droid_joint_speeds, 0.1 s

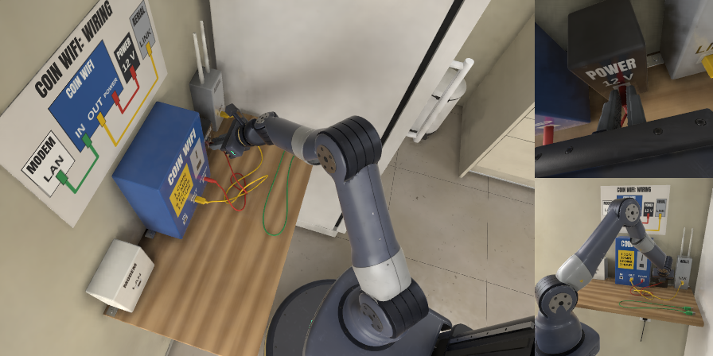R joints 27 50 78 70 32 83, 673 -183 60, 72 20 -66, 27 -96 0, 11. Torso joints 524. Camera 232 288 988, 23 -43 -87, -84 -54 4

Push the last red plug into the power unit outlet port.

[-0.02, 0.04, -0.09, -0.06, 0.00, 0.09, 0.95, 0.000]
